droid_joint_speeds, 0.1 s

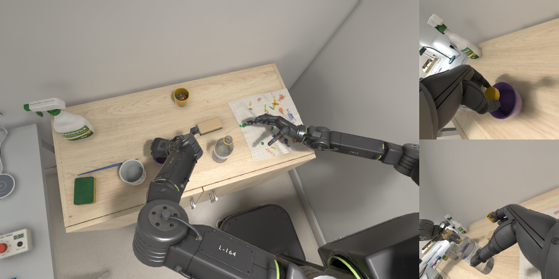R joints 35 34 -71 95 -132 -6 -98, 485 49 160, -7 99 -12, 100 8 0, 81, tips 13 -10 103, 18 90 104, 3 89 105, -11 90 102, -23 86 87. L joints 92 55 -131 93 45 -60 116, 532 405 91, 0 0 -100, -60 -80 0, 16, tips 13 -19 104, 12 -57 105, 5 -38 52, -9 -36 47, -18 -35 43. Torso joints 805. Camera 272 404 956, 28 -19 -94, -30 -95 10

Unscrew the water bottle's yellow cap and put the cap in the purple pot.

[-0.01, 0.01, 0.05, 0.05, 0.01, 0.06, -0.02, 0.00, 0.000, 0.000, 0.000, 0.000, 0.000, 0.000, 0.000, 0.000, 0.000, 0.000, 0.000, 0.000, 0.000, 0.000, 0.000, -0.45, -0.03, 0.38, -0.23, -0.18, 0.02, -0.04, 0.99, 0.000, 0.000, 0.000, 0.000, 0.000, 0.000, 0.000, 0.000, 0.000, 0.000, 0.000, 0.000, 0.000, 0.000, 0.000, -0.016]
